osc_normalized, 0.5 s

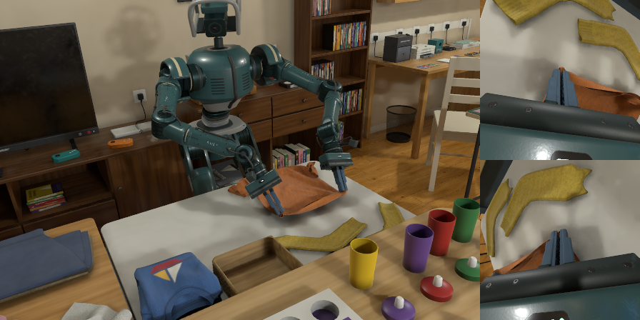R 676 -128 810, 63 20 -75, -25 -86 -44, 3. L 678 126 813, 64 -18 -75, 1 -97 24, 3. Base. Camera 1586 -708 1496, -81 40 -42, 47 88 -6

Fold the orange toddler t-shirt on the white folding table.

[0.007, 0.002, -0.004, 0.000, 0.000, 0.000, 0.92, 0.008, 0.003, -0.005, 0.000, 0.000, 0.000, 0.90, 0.000, 0.000, 0.000]
